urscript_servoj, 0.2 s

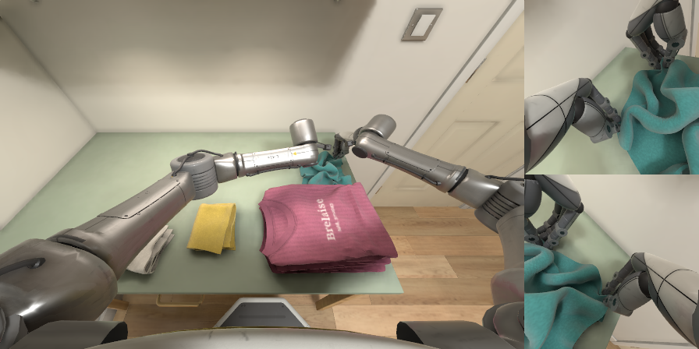R joints 45 59 -53 96 50 -53 36, 722 -330 778, 0 0 -100, 97 24 0, 0, tips 16 37 134, 25 51 135, 2 54 136, -11 50 131. L joints 67 5 -70 70 31 -71 68, 705 -171 777, 0 0 -100, -97 24 0, 0, tips 16 -36 133, 24 -50 134, 3 -50 134, -11 -50 131. Torso joints 633. Base. Head 0 49. Camera 133 -2 1328, 66 0 -75, 0 -100 0
servoj([0.7816, 1.0282, -0.9247, 1.6784, 0.8751, -0.9199, 0.6257]) # right
rq_move(255) # right
set_thumb([0.016, 0.037, 0.134]) # right
set_index([0.025, 0.051, 0.135]) # right
set_middle([0.002, 0.054, 0.136]) # right
set_ring([-0.011, 0.050, 0.131]) # right
servoj([1.1773, 0.0897, -1.2188, 1.2254, 0.5327, -1.2365, 1.1791]) # left
rq_move(255) # left
set_thumb([0.016, -0.036, 0.133]) # left
set_index([0.024, -0.050, 0.134]) # left
set_middle([0.003, -0.050, 0.134]) # left
set_ring([-0.011, -0.050, 0.131]) # left
set_torso([0.633])
set_base([0.000, 0.000, 0.0000])
set_head([-0.0002, 0.8515])

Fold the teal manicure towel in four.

servoj([0.7783, 1.0293, -0.9246, 1.6816, 0.8736, -0.9189, 0.6275]) # right
rq_move(254) # right
set_thumb([0.020, 0.072, 0.118]) # right
set_index([0.019, 0.032, 0.125]) # right
set_middle([0.006, 0.042, 0.129]) # right
set_ring([-0.011, 0.052, 0.131]) # right
servoj([1.1786, 0.0914, -1.2274, 1.2268, 0.5357, -1.2343, 1.1865]) # left
set_thumb([0.020, -0.068, 0.119]) # left
set_index([0.019, -0.033, 0.125]) # left
set_middle([0.005, -0.041, 0.129]) # left
set_ring([-0.011, -0.051, 0.131]) # left
set_base([0.000, 0.000, 0.0002])
set_head([-0.0026, 0.8513])
